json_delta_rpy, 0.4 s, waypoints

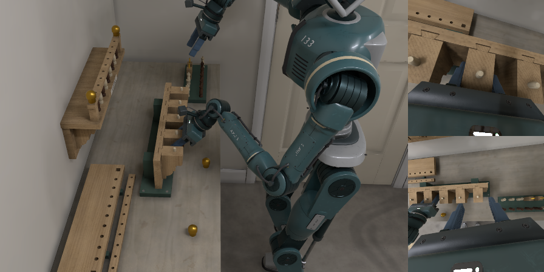R 448 -229 314, 48 8 -87, 17 -99 0, 56. L 501 32 101, 71 0 -70, 1 -100 0, 44. Base. Camera 376 1169 1094, 1 -77 -64, -100 -3 2

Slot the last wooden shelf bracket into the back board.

{"right": {"position": {"x": 0.5, "y": -0.2, "z": -0.4}}, "left": {"position": {"x": 0.0, "y": 0.0, "z": -1.0}, "grip": 0.53}, "base": {"forward": 0.1, "left": -0.1, "turn_left": 0.0}}
